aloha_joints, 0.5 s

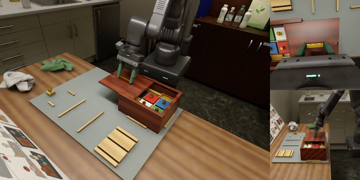R joints -4 26 120 -10 17 18, 445 -51 125, 30 -3 -95, -9 -100 0, 60. Torso joints 486. Base. Camera 974 274 539, -70 -36 -61, -51 86 8
[-0.064, 0.446, 2.092, -0.173, 0.300, 0.311, 0.54, 0.486, 0.000, 0.000, 0.000]

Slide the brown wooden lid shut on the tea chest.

[-0.325, 0.464, 2.110, -0.424, 0.301, 0.805, 0.45, 0.486, 0.000, 0.000, 0.000]
